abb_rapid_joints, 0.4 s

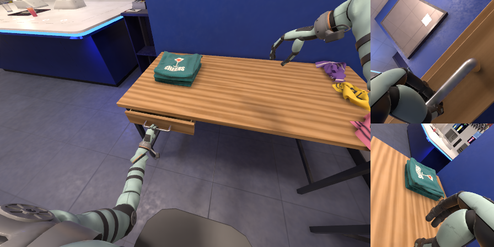R joints 88 37 -21 47 104 -98 -1, 696 -172 1115, 8 11 -99, 63 76 14, 29, tips 13 18 105, 18 60 105, 4 60 105. L joints 15 -1 28 67 -53 44 25, 562 332 733, 91 0 -42, -42 0 -91, 0, tips 13 -34 102, 17 -41 103, 5 -40 101. Torso joints 224. Base. Head 15 42. Camera 154 23 1342, 61 19 -77, 25 -97 -4
T_ROB_R: MoveAbsJ [88.1,36.8,-21.4,46.9,104.2,-98.3,-0.9], vmax, fine, tool0;
T_ROB_R: g_MoveTo 29.5;
T_ROB_R: Set_thumb [12.8,18.3,104.7];
T_ROB_R: Set_index [17.9,60.3,105.2];
T_ROB_R: Set_middle [3.6,60.5,105.1];
T_ROB_L: MoveAbsJ [14.7,-0.8,28.2,67.2,-52.6,44.2,24.7], vmax, fine, tool0;
T_ROB_L: g_MoveTo 0.0;
T_ROB_L: Set_thumb [13.2,-34.2,102.1];
T_ROB_L: Set_index [17.3,-40.5,102.6];
T_ROB_L: Set_middle [5.1,-39.9,101.0];
Set_torso [223.9];
Set_base [0.0,0.0,0.0];
Set_head [14.9,42.1];

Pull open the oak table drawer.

T_ROB_R: MoveAbsJ [87.8,37.0,-21.4,47.5,104.3,-98.4,-0.6], vmax, fine, tool0;
T_ROB_R: g_MoveTo 28.7;
T_ROB_R: Set_thumb [12.6,18.6,104.7];
T_ROB_R: Set_index [17.8,60.3,105.2];
T_ROB_L: MoveAbsJ [7.7,-1.3,24.7,74.9,-50.5,42.6,26.5], vmax, fine, tool0;
T_ROB_L: Set_thumb [18.2,-67.4,80.8];
T_ROB_L: Set_index [15.9,-22.0,90.8];
T_ROB_L: Set_middle [4.5,-35.6,98.3];
Set_head [14.8,42.0];
